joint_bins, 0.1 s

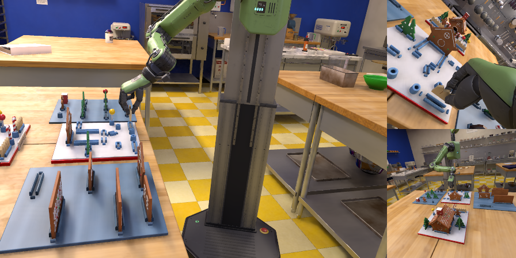R joints -28 47 119 -89 90, 294 -450 81, -8 -10 -99, 37 -92 7, 1, tips 15 38 124, 24 54 125, 6 54 126, -10 42 56. Torso joints 901. Base. Camera 1402 -108 471, -93 -9 -36, -12 99 8

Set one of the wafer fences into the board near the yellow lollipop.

130 125 123 134 124 0 128 128 128 128 128 128 128 128 128 128 128 128 128 128 128 128
